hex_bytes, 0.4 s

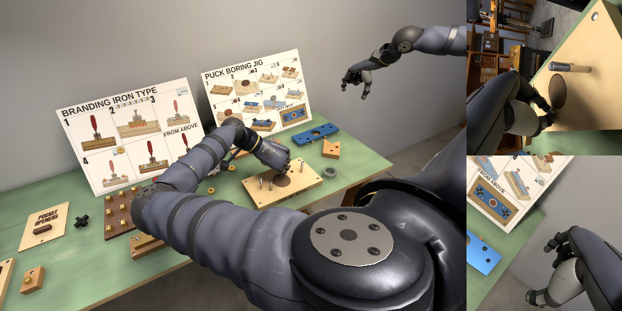R 416 422 785, 0 100 0, -52 0 86, 47, tips 15 5 124, 15 89 126, 6 44 74, -10 40 66, -22 39 60. L 114 536 517, 42 81 39, -71 3 71, 0, tips 14 -38 124, 16 -56 126, 6 -45 63, -10 -42 56, -22 -42 51. Base. Camera 1454, -6 67 74, 100 9 0

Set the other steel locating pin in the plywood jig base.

8008008008008008008428008008008008008008008008008008008008008008007F58178075E77E7522FFF800800800800800800800800800800800800800800800800800800
